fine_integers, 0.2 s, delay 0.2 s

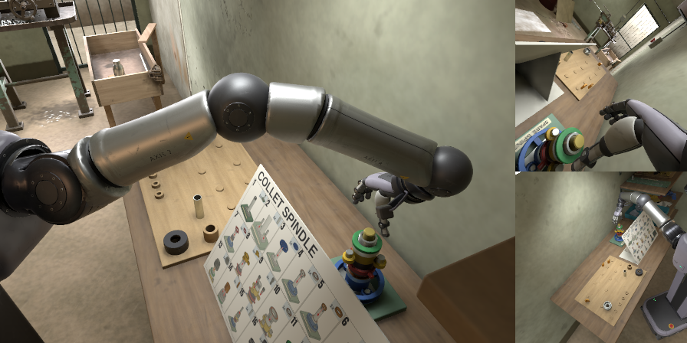R 243 -623 235, 2 1 -100, 84 54 2, 78, tips 13 -6 104, 18 83 105, 3 85 105, -10 84 102. Base. Camera -279 -522 730, 76 17 -62, 21 -98 -1
24326,-62317,23489,14987,27500,324,7798,1303,-641,10401,1782,8307,10503,331,8528,10538,-1049,8382,10210,0,0,0

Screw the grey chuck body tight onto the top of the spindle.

31217,-56797,27099,13067,28455,313,7281,1311,-173,10589,1782,7922,10621,331,8326,10540,-1055,8397,10183,-6,2,-2
